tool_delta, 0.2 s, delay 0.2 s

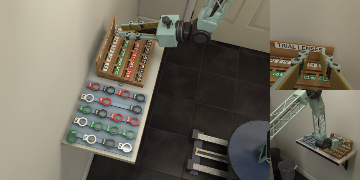R 18 1039 881, -92 32 22, 25 3 97, 34. Base. Camera 1146, 5 87 49, 100 -6 0

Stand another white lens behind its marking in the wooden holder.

R497405473505468501500 B500500500
